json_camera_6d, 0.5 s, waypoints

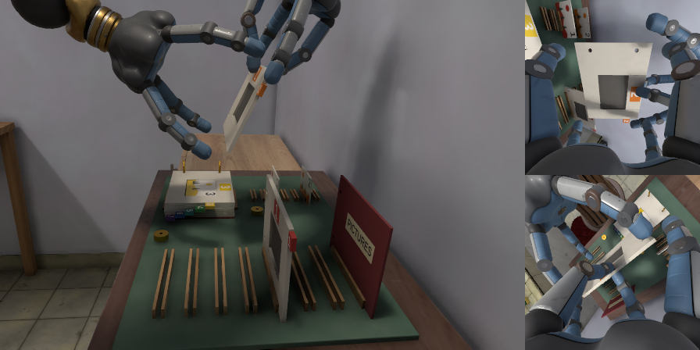R -2 -172 598, -49 84 24, 86 42 28, 0, tips 0 -9 178, 116 0 177, 0 10 178, -116 0 177. L -60 -131 604, 87 41 28, 24 -84 49, 195, tips 0 115 176, 112 0 177, 0 -113 176, -112 0 176. Base. Camera 1217, 5 -94 -34
{"right": {"position": [-0.002, -0.172, 0.598], "rotation": [-0.137, -0.349, 0.927, 0.863, 0.418, 0.284], "gripper": 0.000, "thumb": [0.000, -0.009, 0.178], "index": [0.116, 0.000, 0.177], "middle": [0.000, 0.010, 0.178], "ring": [-0.116, 0.000, 0.177]}, "left": {"position": [-0.060, -0.131, 0.604], "rotation": [-0.435, 0.355, 0.828, 0.244, -0.838, 0.488], "gripper": 0.195, "thumb": [0.000, 0.115, 0.176], "index": [0.112, 0.000, 0.177], "middle": [0.000, -0.113, 0.176], "ring": [-0.112, 0.000, 0.176]}, "base": [0.000, 0.000, 0.000]}

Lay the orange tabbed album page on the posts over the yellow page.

{"right": {"position": [-0.002, -0.173, 0.597], "rotation": [-0.135, -0.353, 0.926, 0.864, 0.416, 0.285], "gripper": 0.000, "thumb": [0.000, 0.011, 0.164], "index": [0.116, 0.000, 0.177], "middle": [0.000, -0.019, 0.157], "ring": [-0.116, 0.000, 0.177]}, "left": {"position": [-0.036, -0.119, 0.611], "rotation": [-0.429, 0.359, 0.829, 0.241, -0.839, 0.488], "gripper": 0.195, "thumb": [0.000, 0.118, 0.174], "index": [0.118, 0.000, 0.175], "middle": [0.000, -0.117, 0.174], "ring": [-0.117, 0.000, 0.174]}, "base": [0.000, 0.000, 0.001]}
